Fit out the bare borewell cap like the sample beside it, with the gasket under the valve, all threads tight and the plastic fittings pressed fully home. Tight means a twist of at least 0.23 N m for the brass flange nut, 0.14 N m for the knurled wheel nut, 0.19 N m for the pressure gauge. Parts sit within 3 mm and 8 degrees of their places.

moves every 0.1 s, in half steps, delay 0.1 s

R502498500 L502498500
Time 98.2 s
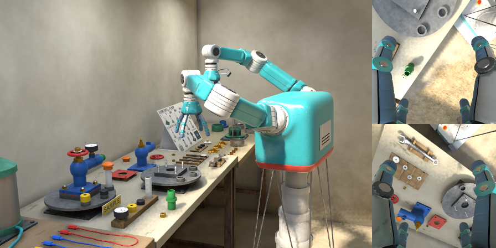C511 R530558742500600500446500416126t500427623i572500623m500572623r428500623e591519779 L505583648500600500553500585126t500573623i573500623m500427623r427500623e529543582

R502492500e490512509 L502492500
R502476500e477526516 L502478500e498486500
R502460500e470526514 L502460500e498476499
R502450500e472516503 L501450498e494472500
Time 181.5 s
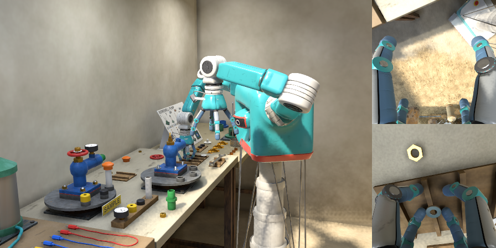C511 R498644773501600499598499522041t500471623i525500623m500525623r474500623e530539812 L523568576501600500493500600126t500573623i573500623m500427623r427500623e580532537

Rt500508497i491500496m500491496r509500496
Rt500514495i484500492m500483492r516500492
Rt500515494i481500490m500480490r520500490
Ri487500493
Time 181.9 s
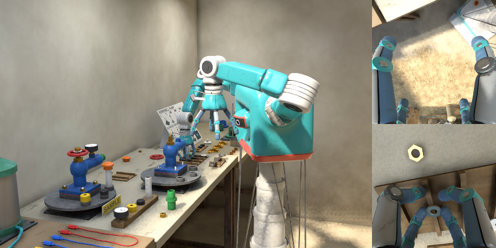C511 R498644773501600499598499522029t500478621i514500619m500521621r478500621e530539812 L523568576501600500493500600126t500573623i573500623m500427623r427500623e580532537

Rt500508497i494500498
Ri499500501
Rt500506498i501500501m500484492r518500492
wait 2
Rm499484492r518501491
Rm499484492r519501491
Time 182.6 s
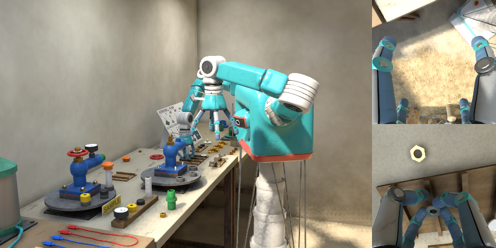C511 R497644772501600499598500522026t500481620i506500615m500520621r478500621e530539812 L522568576501600500493500600126t500573623i573500623m500427623r427500623e580532537

R505494505m499484492r518501491
R505486505m499484492r518501491
R503476503t500506497m499484492r518501492
R502470501r517500492
Rt500491505i517500508m500504503r499500502e504486499
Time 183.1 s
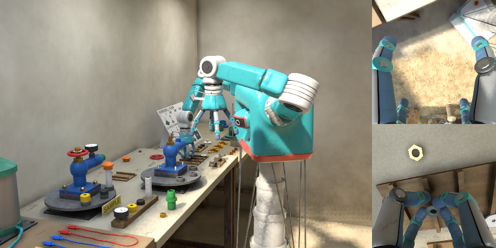C511 R498642773501600499598499522021t500485618i506500615m500520621r478500621e531538813 L523568576501600500493500600126t500573623i573500623m500427623r427500623e580532537

R500492498m500505503
Rm500505503r499500503
Rm500503501
hold
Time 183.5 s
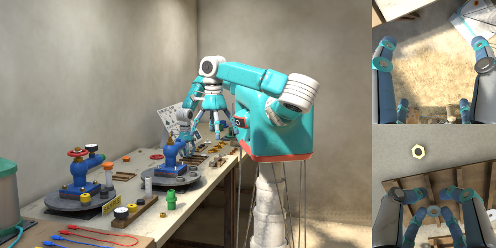C511 R498639773501600499598499522034t500477623i521500622m500524624r475500624e532536813 L523568576501600500493500600126t500573623i573500623m500427623r427500623e580533537

Rm500499499r502500499
Rm500498499
R502492501
R502468501
